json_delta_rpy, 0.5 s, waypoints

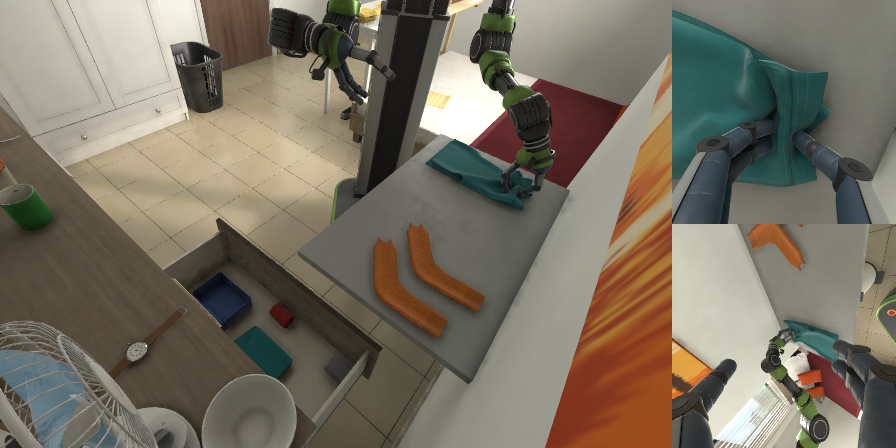R 565 -153 1158, 11 81 -57, -56 -42 -71, 105, tips 0 -61 146, 12 60 147, -12 60 147. L 523 320 871, 1 0 -100, 58 82 0, 20, tips 0 18 146, 12 -19 147, -12 -19 147. Base. Camera 1318 -200 1487, -68 -1 -73, -8 99 7

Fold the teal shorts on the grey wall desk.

{"right": {"position": {"x": 0.9, "y": 0.2, "z": 0.5}, "thumb": {"thumb_x": 0.0, "thumb_y": -0.3, "thumb_z": -0.1}, "index": {"index_x": 0.0, "index_y": 0.4, "index_z": -0.1}, "middle": {"middle_x": 0.0, "middle_y": 0.4, "middle_z": -0.1}}, "left": {"position": {"x": -1.9, "y": -1.9, "z": -4.7}, "rotation": {"roll": 0.0, "pitch": 0.3, "yaw": 0.1}, "grip": 0.00, "thumb": {"thumb_x": 0.0, "thumb_y": 0.7, "thumb_z": -0.1}, "index": {"index_x": 0.0, "index_y": 11.6, "index_z": -0.6}, "middle": {"middle_x": 0.0, "middle_y": 11.2, "middle_z": -1.2}}, "base": {"forward": 0.1, "left": -0.1, "turn_left": 0.0}}
